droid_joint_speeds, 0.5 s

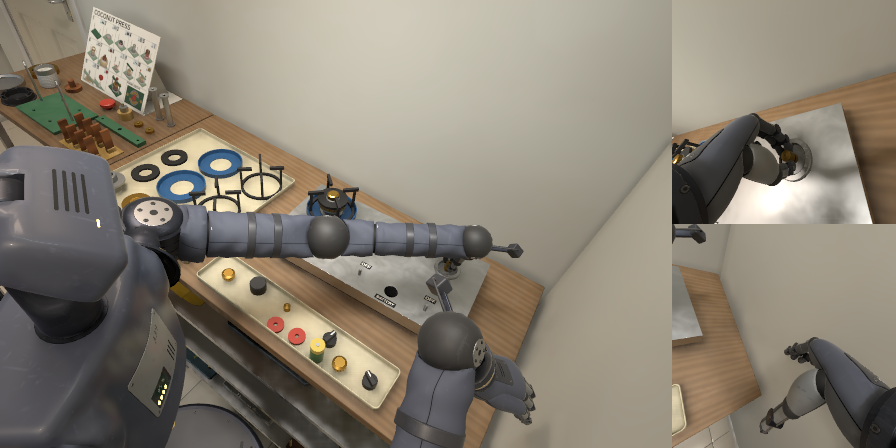R joints 85 18 -57 90 50 -103 55, 608 -59 273, 0 0 -100, 100 0 0, 96, tips 15 -12 123, 21 106 124, 4 106 125, -13 107 122, -28 104 102. L joints 77 11 -43 26 8 -92 84, 734 354 87, 0 0 -100, -18 -98 0, 14, tips 15 -33 125, 24 -61 125, 6 -61 126, -10 -40 66, -21 -39 60. Torso joints 663. Base. Camera 323 -285 871, 10 70 -71, 99 -6 9

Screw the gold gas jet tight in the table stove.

[0.00, 0.00, 0.00, 0.00, 0.00, 0.00, 0.00, 0.00, 0.000, 0.000, 0.000, 0.000, 0.000, 0.000, 0.000, 0.000, 0.000, 0.000, 0.000, 0.000, 0.000, 0.000, 0.000, -0.34, 0.39, 0.07, 0.88, 0.21, 0.11, -0.63, 1.00, 0.002, -0.029, -0.011, -0.003, 0.013, -0.005, 0.000, 0.012, -0.007, 0.000, 0.000, -0.005, 0.000, 0.000, -0.004, 0.000, 0.000, 0.000, 0.000]
